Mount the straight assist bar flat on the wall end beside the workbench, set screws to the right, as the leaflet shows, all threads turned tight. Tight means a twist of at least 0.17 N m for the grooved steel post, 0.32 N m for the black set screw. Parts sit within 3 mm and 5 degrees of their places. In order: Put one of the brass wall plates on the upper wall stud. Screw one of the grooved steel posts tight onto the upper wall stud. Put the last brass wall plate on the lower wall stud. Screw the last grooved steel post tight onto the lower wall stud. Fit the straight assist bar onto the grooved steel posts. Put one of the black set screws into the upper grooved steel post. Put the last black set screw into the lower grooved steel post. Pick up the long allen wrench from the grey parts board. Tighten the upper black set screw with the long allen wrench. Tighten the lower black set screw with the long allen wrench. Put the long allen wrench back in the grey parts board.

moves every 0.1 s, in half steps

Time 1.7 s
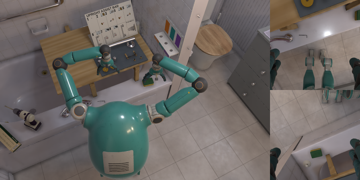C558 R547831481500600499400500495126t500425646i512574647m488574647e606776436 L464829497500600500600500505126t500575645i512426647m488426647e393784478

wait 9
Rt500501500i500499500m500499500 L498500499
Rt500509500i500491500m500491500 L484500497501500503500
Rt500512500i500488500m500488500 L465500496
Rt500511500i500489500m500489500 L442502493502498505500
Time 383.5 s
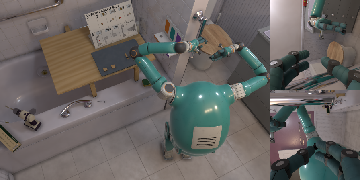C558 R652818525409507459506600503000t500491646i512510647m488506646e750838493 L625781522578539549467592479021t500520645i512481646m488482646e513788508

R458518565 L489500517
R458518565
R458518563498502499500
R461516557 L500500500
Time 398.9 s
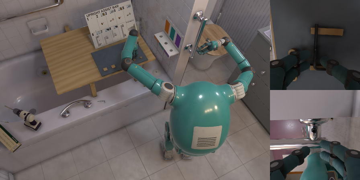C558 R635825547408500461500600500018t500482646i512517647m488517647e730848513 L510868573500600500458500591018t500518645i512483647m488484647e498810499

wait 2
L500502500
L500504500
L500508500
L500508500
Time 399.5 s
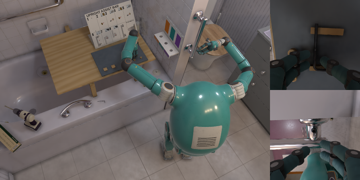C558 R635825547408500461500600500018t500482646i512517647m488517647e730848513 L510869574500600500458500591018t500518645i512483647m488484647e498810499

L500508500
L500508500
L500510500
L500510500
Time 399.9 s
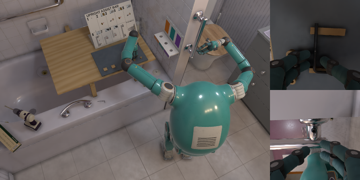C558 R635825547408500461500600500018t500482646i512517647m488517647e730848513 L510870574500600500458500591018t500518645i512483647m488484647e498811499

L500500500
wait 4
Lm500499500
hold
hold
L498498499
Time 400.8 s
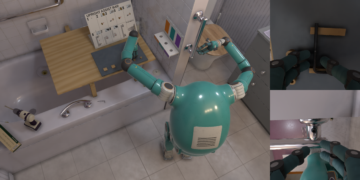C558 R635825547408500461500600500018t500482646i512517647m488517647e730848513 L510871574500600500458500591018t500518645i512483647m488483646e498811499

hold
L500498500
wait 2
Lt500499500i500502500m500501500
Lt500495500i500505500m500505500
hold
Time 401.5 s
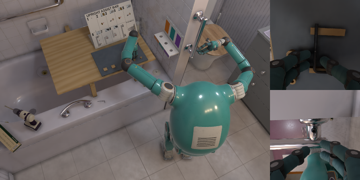C558 R635825547408500461500600500018t500482646i512517647m488517647e730848513 L510870574500600500458500591016t500517645i512485647m488484647e498811499

Lt500495500i500505500m500505500
Lt500495500i500505500m500505500
Lt500495500i500505500m500505500
Lt500495500i500505500m500505500
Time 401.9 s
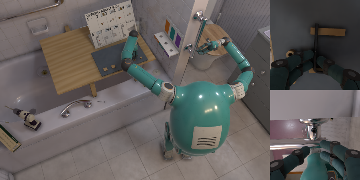C558 R635825547408500461500600500018t500482646i512517647m488517647e730848513 L510870574500600500458500591006t500512645i512489647m488489647e498811499

Lt500501500i500501500m500505500
Lt500496498i500504498m500503498
Lt500491496i500507497m500506497
Lt500485493i500510495m500508495
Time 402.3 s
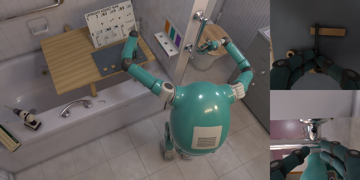C558 R635825547408500461500600500018t500482646i512517647m488517647e730848513 L510870574500600500458500591003t500511646i512491647m488491646e498811499

Li500509496m500508496
Lt500487494i500510496m500509496
hold
hold
Rt500497500i500503500m500503500 L502482501
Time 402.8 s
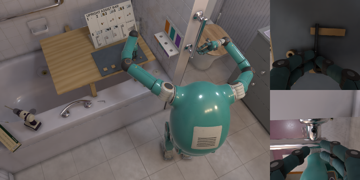C558 R635825547408500461500600500018t500482646i512517647m488517647e730848513 L510870573500600500458500591001t500509645i512491647m488491646e498811499

L504462502503504499500
Rm500503500 L508440506505510498500
L512420507510516498500
L518396508516526498500
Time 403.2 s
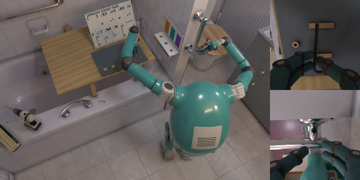C558 R635825547408500461500600500023t500479646i512520647m488520647e730848513 L511858575501600504465497593001t500509645i512491647m488491646e498807498

L523376503520536498500
L525362497524544499500
L525358491528548501500
L525358482531550504500
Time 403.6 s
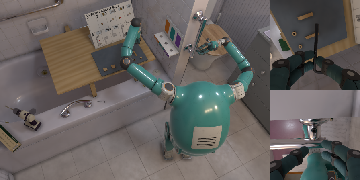C558 R635825547408500460500600500024t500479646i512520647m488520647e730848513 L517829575506598521495479598001t500509645i512491647m488491646e497798494

L524360473534552508500e489460463
L529364467537554511500e489460459
L534366460538554514500e491470464
L543372455539556516500e495476472
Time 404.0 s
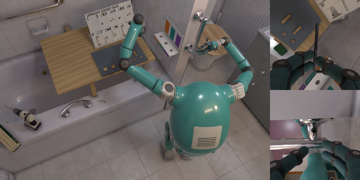C558 R635825547408500460500600500024t500479646i512520647m488520647e730848513 L524795567512588546540453579001t500509645i512491647m488491646e495791486

L551376452539556521500e497480477
L562384446540558523500e500478480
L572390441542560524500
L581400436543560527500
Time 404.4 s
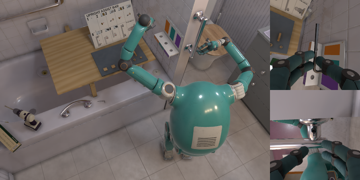C558 R635825547408500460500600500024t500479646i512520647m488520647e730848513 L539770555522573565575445536001t500509645i512491647m488491646e494786481

L586408434544558529500
L592418430544558529500
R503500499 L597428424542558529500
R515500489501498498500 L599438418542558529500
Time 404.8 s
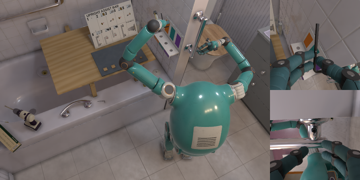C558 R635825546408500460500600500024t500479646i512520647m488520647e730848513 L559753539537557573591461484001t500509645i512492647m488491646e497782482

R529496477502496496500 L601446414544558529500e513478505
R540486462504488491500 L601458410545558532500
R543474449506480485500 L602470406544558534500
R542460442508474475500 L604488407544560540500
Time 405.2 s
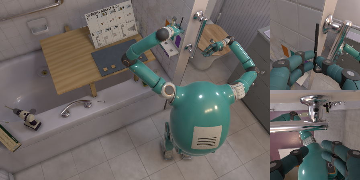C558 R644821537413509451509600504024t500479646i512520647m488520647e735844510 L582744519556544570579498438001t500509645i512492647m488491646e500777484

R540450441512470470500 L604506412544562545500
R533446436515474469500 L602528422542564550500e543476538
R524448432519480469500 L600550438537564557500e554476547
R513452427524486469500 L599574461530562563500e568478559
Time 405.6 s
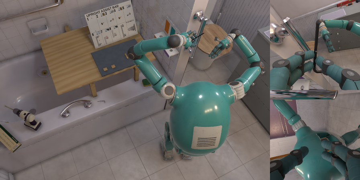C558 R651810523428535440530593520024t500479646i512520647m488520647e737829512 L604752503567551554534544417001t500509645i512492647m488491646e510771493

R503458425527490472500 L596594484522558566500
R500464433528494475500 L585610505514552565500
R499466445527496477500 L573620518508546564500
R500470463521500481500 L563624520504544562500
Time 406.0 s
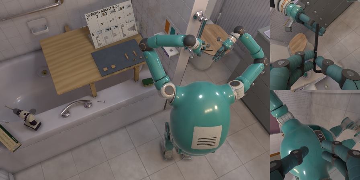C558 R651804511439557446543582537024t500479646i512520647m488520647e738815512 L620774503556573539484555418001t500509645i512492647m488491646e529770508

R501478477516502487500 L558620518501544559500e589516552
R503488488 L552608515500540552500
R502496496503500499500 L546592510499536543500
L542572509498528532500
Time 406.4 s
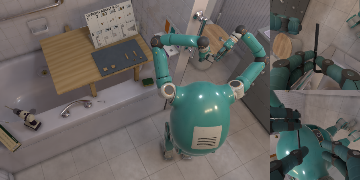C558 R652801508442565451549576543024t500479646i512520647m488520647e737810513 L632800506530592524437538432001t500509645i512492647m488491646e548774518

L539552510499520523500
L533530509501512513500
L527516509500506506500
L515506506499502502500
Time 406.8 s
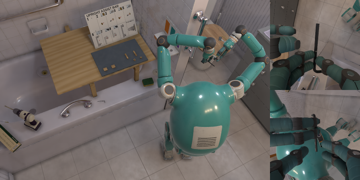C558 R651801508442565451549576543024t500479646i512520647m488520647e737810513 L638806508524595521429532437001t500509645i512492647m488491646e558776521

L506502502
hold
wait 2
Lt500488495i500511495
hold
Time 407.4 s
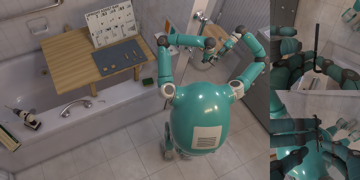C558 R651801508442565451548576543024t500479646i512520647m488520647e737810513 L639806508524595521429532437001t500509645i512492647m488491646e559777521

R499498497
hold
hold
hold
